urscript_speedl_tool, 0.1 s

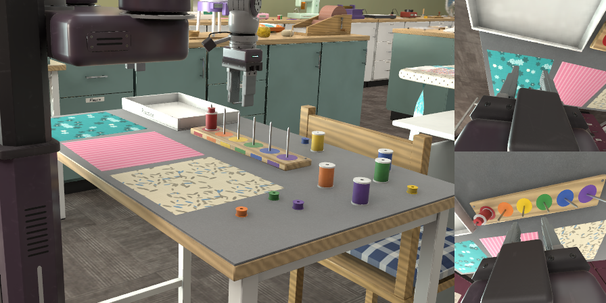R 39 258 1357, -1 100 0, 59 1 -81, 46. L -251 219 1610, 0 100 0, 59 0 -80, 46. Base. Camera 378, 1 28 96, 100 -3 0

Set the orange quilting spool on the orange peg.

speedl(in_tool([-0.017, 0.191, 0.004, 0.00, 0.00, 0.00]), a=5) # right
rq_move(131) # right
speedl(in_tool([0.000, 0.000, 0.000, 0.00, 0.00, 0.00]), a=5) # left
rq_move(129) # left
set_base([0.000, 0.000, 0.00])
